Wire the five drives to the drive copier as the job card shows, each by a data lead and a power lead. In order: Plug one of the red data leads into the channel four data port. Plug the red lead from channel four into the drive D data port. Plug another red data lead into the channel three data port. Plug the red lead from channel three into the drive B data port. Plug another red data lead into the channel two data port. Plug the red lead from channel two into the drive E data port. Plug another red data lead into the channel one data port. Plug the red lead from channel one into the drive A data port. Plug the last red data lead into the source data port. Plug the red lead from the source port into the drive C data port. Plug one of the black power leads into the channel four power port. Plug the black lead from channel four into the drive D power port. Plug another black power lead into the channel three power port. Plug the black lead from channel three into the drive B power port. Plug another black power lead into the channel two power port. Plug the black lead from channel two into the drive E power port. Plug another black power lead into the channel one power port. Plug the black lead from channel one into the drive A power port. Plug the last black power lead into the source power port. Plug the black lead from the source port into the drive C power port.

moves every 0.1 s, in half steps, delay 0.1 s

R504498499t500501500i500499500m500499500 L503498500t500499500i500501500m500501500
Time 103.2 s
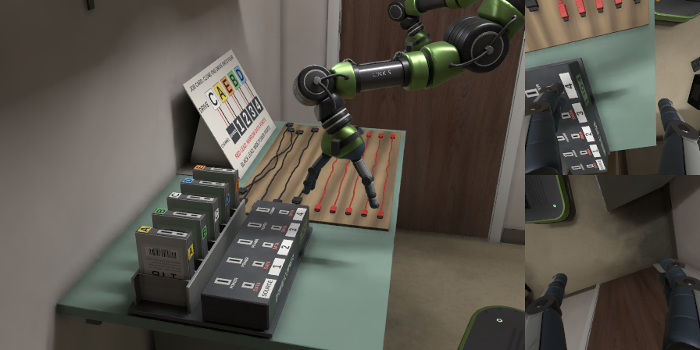C526 R638642746500600500415500552126t500425646i512574647m488574647e676553695 L541641515500600500585500448126t500575645i512426647m488426647e611569537

R503484500497498500500t500509500i500491500m500491500 L501486499499512504500t500491500i500509500m500509500
R501464501493496499500t500512500i500488500m500488500 L499466499500530511500t500488500i500512500m500512500
R500446506483482503500t500511499i500489499m500489499 L499446499497540517500t500489500i500511500m500511500
R499436510470466513500t500510499i500490499m500490499 L504436499496538518500t500489500i500511500m500511500
R499436510462450525500t500511500i500489500m500489500 L507434501492532520500t500489500i500511500m500511500
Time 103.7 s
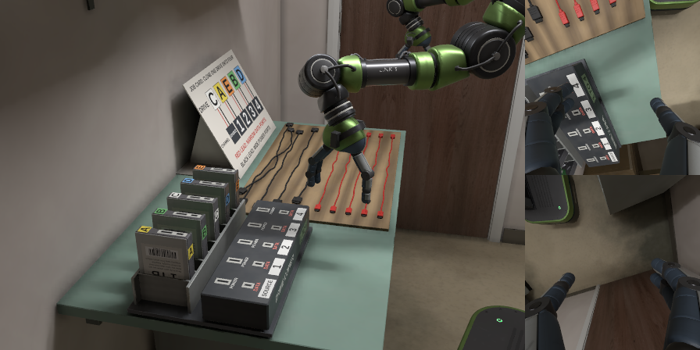C526 R637635747499600492411503545102t500440645i512559647m488559647e676550698 L541635514493600500575505434103t500561646i512441647m488441647e618574539

R497440509461442534500t500512500i500488500m500488500 L507440504492526523500t500489500i500511500m500511500
R490450504464438543500t500512500i500488500m500488500 L506446511489520526500t500489500i500511500m500511500
R480458500470438549500t500512500i500488500m500488500 L504452518489518531500t500489500i500511500m500511500
R465466491475442554500t500512500i500488500m500488500 L505456532488508538500t500489500i500511500m500511500
R447472480482446558500t500512500i500488500m500488500 L506458548489498548500t500489500i500511500m500511500
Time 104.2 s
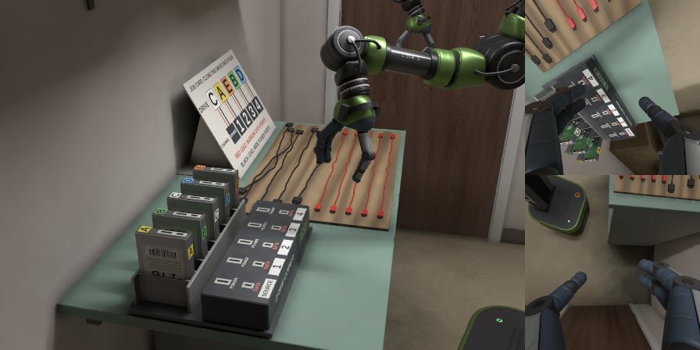C526 R634626748482592466402485510069t500456645i512542647m488542647e677546702 L541625516476597496563512423072t500545646i512456647m488456647e627579541

R433480466490460560500t500512500i500488500m500488500 L509462565495480557500t500496499i500504499m500504499
R423488453498478557500t500512500i500488500m500488500 L514468578505466561500t500481496i500515498m500515498
R420492442502500549500t500505499i500496499m500496499 L517474586514452561500t500496500i500503500m500503500
R421496435506518542500t500519494i500485496m500485496 L520480589521444556500t500481496i500515498m500515498
R425496427506534534500t500503500i500498500m500498500 L521486587528440552500t500505502i500497501m500497501
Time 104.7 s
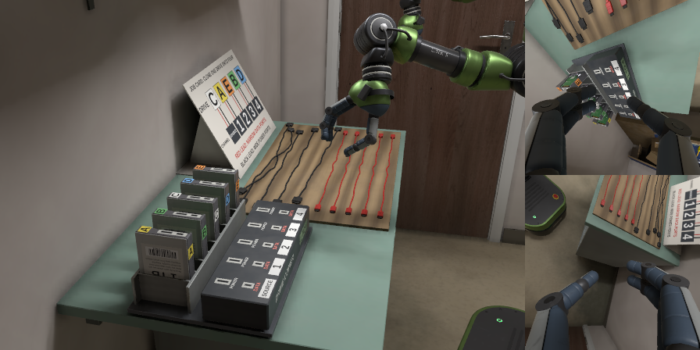C526 R619623740457579457414449493038t500472645i512528646m488528646e681555697 L542618531443581487567537436043t500530644i512469646m488469646e645586546

R431494422505546527500t500516495i500487497m500487497 L524490587533438546500
R438490417500556520500t500496503i500503502m500503502 L525492586539436540500t500510502
R446486414497564514500t500494503i500503502m500503502 L528490586540436536500
R456482410492572509500t500491503 L531490586544434532500i500499500m500499500
R465478407489578506500 L534490586546434528500
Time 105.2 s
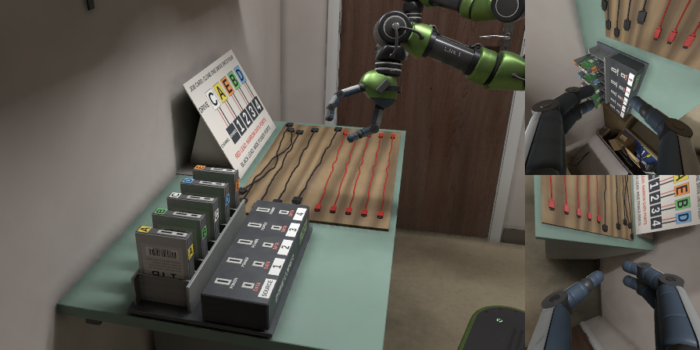C526 R603621723432571482427436524030t500476646i512523647m488523647e690574676 L547615550428564473569571485050t500534646i512467647m488467647e657588549

R475474403484580502500 L535490587547434523500
R482470401480580497500 L537490586546436519500
R489464403476580496500 L538490584547436515500
R494462402473580496500 L538490582547436512500
R500460402470580496500 L539488580547438509500
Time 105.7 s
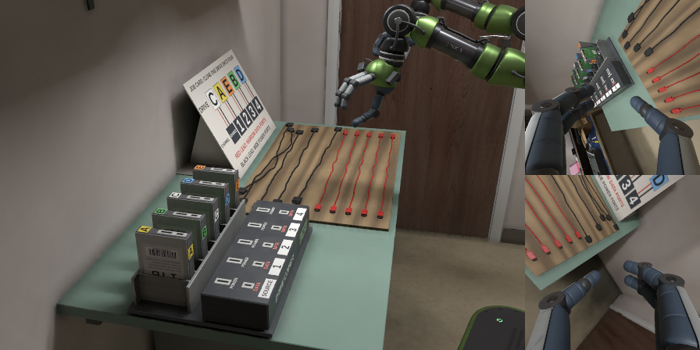C526 R599615704432572513453443567032t500475645i512524647m488524647e698582660 L554613567434565462553576538050t500534646i512467647m488467647e658588550

R507458401469578495500 L539488580547438506500
R510456401466578498500 L539488577547438504500
R513454401463576498500 L539488577545438502500
R516452404462576499500 L539488574545440499500
R518452404459574499500 L541488576542442497500
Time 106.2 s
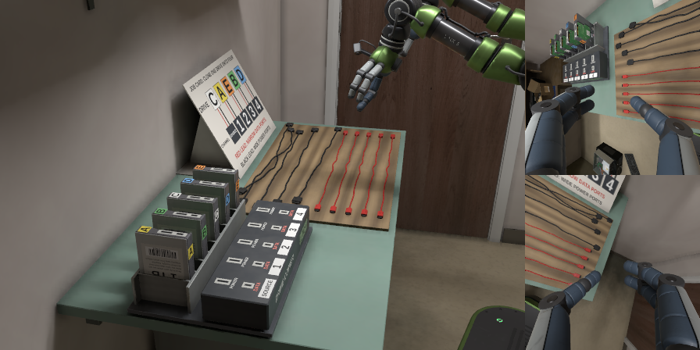C526 R600607687444578529492460591032t500475645i512524647m488524647e703585652 L561611582448575458528561574050t500534646i512467647m488467647e657588552

R520452405456572502500 L541488573542442494500
R520452405453570502500 L541486573541442492500
R521452406451570505500 L539486572542442491500
R523452408448568505500 L541486570541444490500
R523452408445566505500 L539488569539446488500
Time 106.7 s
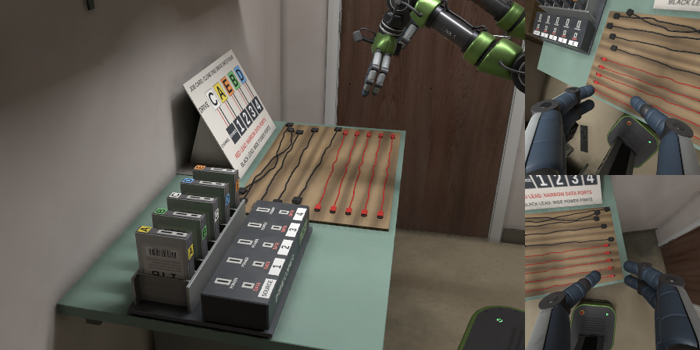C526 R604597666459587527544493589032t500475645i512524647m488524647e708587645 L570609598470589466491533594050t500534646i512467647m488467647e654587556

R524452409443562504500 L539488569538446487500
R523450408441560504500 L539488569538446484500
R524450409438558504500 L539486569538446481500
R523452411438554504500 L538486567535450481500
R523454416439550502500 L536488563534452480500
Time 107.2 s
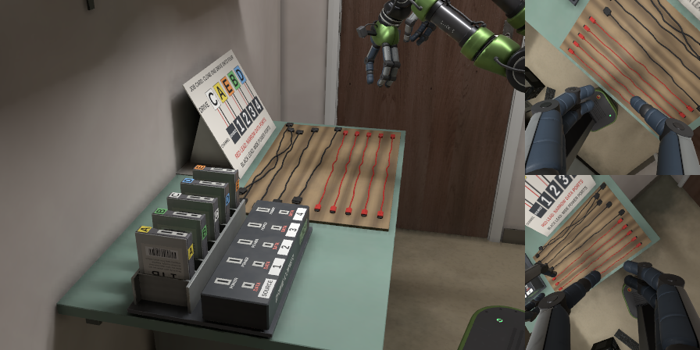C526 R608588649464593508574523563032t500475645i512524647m488524647e712587643 L577607611489598481461513591050t500534646i512467647m488467647e653587558

R517464433451538502500 L529490551527462484500
R512478459
R507490482486510500500 L509496514
hold
hold
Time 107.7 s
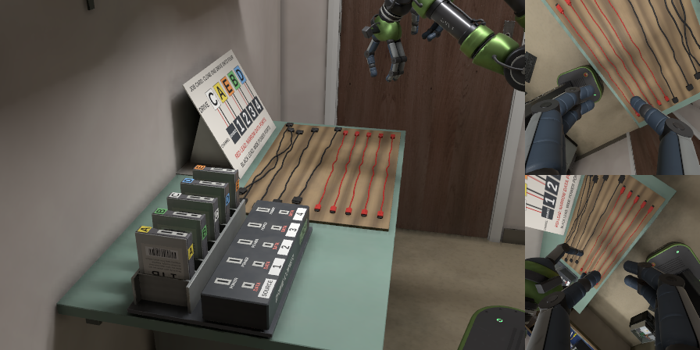C526 R610583638463593491585537538032t500475645i512524647m488524647e715588642 L582606620500600494444505583050t500534646i512467647m488467647e652586559

hold
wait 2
R504498499 L506498497
R506498497
hold
L503498497
